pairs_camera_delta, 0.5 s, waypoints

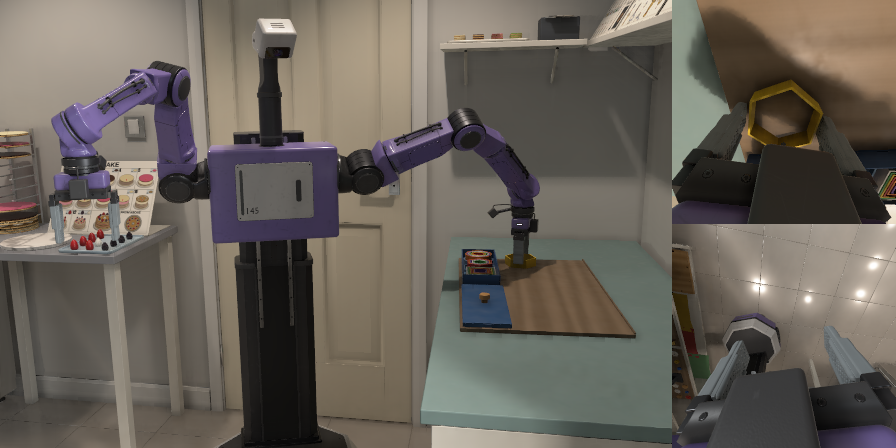R -485 21 1334, 2 98 20, -99 5 -14, 94. L 561 97 2069, 2 98 20, -40 19 -90, 88. Camera 1344, -2 -98 -20

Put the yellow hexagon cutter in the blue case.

R: position x=-1 y=+0 z=+0 | L: position x=+0 y=+4 z=+1 rotation rx=+0.1 ry=+0.0 rz=-0.1 grip=-18
